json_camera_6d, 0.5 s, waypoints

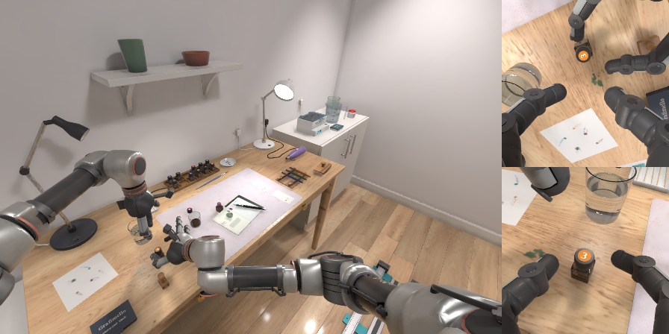R -294 266 712, -80 17 58, 38 -60 70, 46, tips 0 -33 145, 23 103 129, 0 30 146, -23 103 129. L -319 193 677, 0 85 53, 31 50 -81, 33, tips 0 26 145, 23 -101 131, 0 -24 147, -23 -101 131. Base. Camera 1423, 0 -85 -53
{"right": {"position": [-0.294, 0.266, 0.712], "rotation": [-0.471, -0.780, -0.412, 0.380, -0.601, 0.703], "gripper": 0.046, "thumb": [0.000, -0.033, 0.145], "index": [0.023, 0.103, 0.129], "middle": [0.000, 0.030, 0.146], "ring": [-0.023, 0.103, 0.129]}, "left": {"position": [-0.319, 0.193, 0.677], "rotation": [0.951, -0.163, 0.263, 0.310, 0.501, -0.808], "gripper": 0.033, "thumb": [0.000, 0.026, 0.145], "index": [0.023, -0.101, 0.131], "middle": [0.000, -0.024, 0.147], "ring": [-0.023, -0.101, 0.131]}, "base": [0.000, 0.000, 0.000]}

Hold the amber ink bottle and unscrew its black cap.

{"right": {"position": [-0.295, 0.267, 0.713], "rotation": [-0.471, -0.780, -0.412, 0.381, -0.601, 0.703], "gripper": 0.046, "thumb": [0.000, -0.032, 0.145], "index": [0.023, 0.103, 0.128], "middle": [0.000, 0.030, 0.147], "ring": [-0.023, 0.103, 0.128]}, "left": {"position": [-0.318, 0.196, 0.681], "rotation": [0.951, -0.164, 0.264, 0.311, 0.503, -0.806], "gripper": 0.033, "thumb": [0.000, 0.026, 0.145], "index": [0.023, -0.104, 0.128], "middle": [0.000, -0.025, 0.147], "ring": [-0.023, -0.104, 0.128]}, "base": [0.000, 0.000, 0.000]}
